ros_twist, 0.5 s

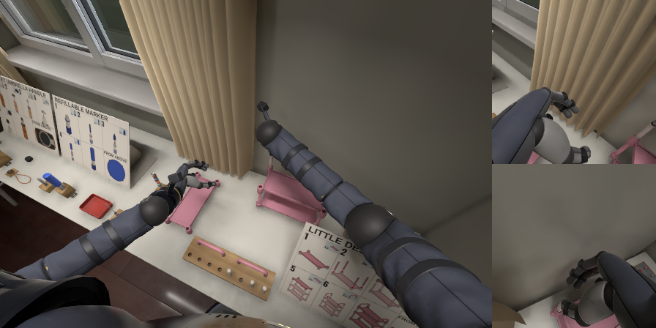R 635 -10 238, 21 27 -94, 47 -87 -14, 24, tips 16 27 124, 24 67 125, 7 66 125, -10 40 66, -21 39 60. L 493 205 248, 50 -65 -57, -80 -60 0, 55, tips 15 -12 125, 24 -82 125, 6 -82 125, -10 -40 66, -21 -39 60. Base. Camera 120 13 847, 59 10 -80, 18 -98 0

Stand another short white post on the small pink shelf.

right_twist: {linear: {x: -0.117, y: 0.021, z: 0.008}, angular: {x: 0.06, y: -0.08, z: 0.36}}
right_gripper: {position: 0.024}
right_thumb: {thumb_x: 0.000, thumb_y: 0.000, thumb_z: 0.000}
right_index: {index_x: 0.000, index_y: 0.000, index_z: 0.000}
right_middle: {middle_x: 0.000, middle_y: 0.000, middle_z: 0.000}
right_ring: {ring_x: 0.000, ring_y: 0.000, ring_z: 0.000}
right_little: {little_x: 0.000, little_y: 0.000, little_z: 0.000}
left_twist: {linear: {x: 0.000, y: 0.000, z: 0.000}, angular: {x: 0.00, y: 0.00, z: 0.00}}
left_gripper: {position: 0.055}
left_thumb: {thumb_x: 0.000, thumb_y: 0.000, thumb_z: 0.000}
left_index: {index_x: 0.000, index_y: 0.000, index_z: 0.000}
left_middle: {middle_x: 0.000, middle_y: 0.000, middle_z: 0.000}
left_ring: {ring_x: 0.000, ring_y: 0.000, ring_z: 0.000}
left_little: {little_x: 0.000, little_y: 0.000, little_z: 0.000}
cmd_vel: {linear: {x: 0.000, y: 0.000}, angular: {z: 0.000}}
